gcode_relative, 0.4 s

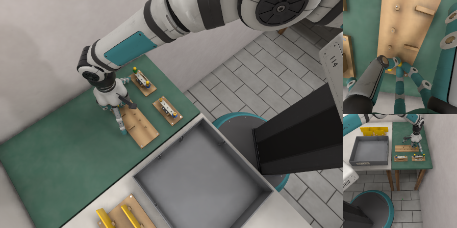R 740 -64 805, 0 0 -100, 100 2 0, 7, tips 0 -11 147, 111 -36 131, 7 9 147, -7 10 146, -108 -35 133. Camera 560 228 1458, -3 -37 -93, -100 -1 4

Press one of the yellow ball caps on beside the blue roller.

G91 G1 X-0.1 Y0.4 Z4.9 A0.0 B0.0 C0.0 S0.0
M100 (index) -7.2 2.8 6.2
M100 (little) 6.8 1.8 6.4
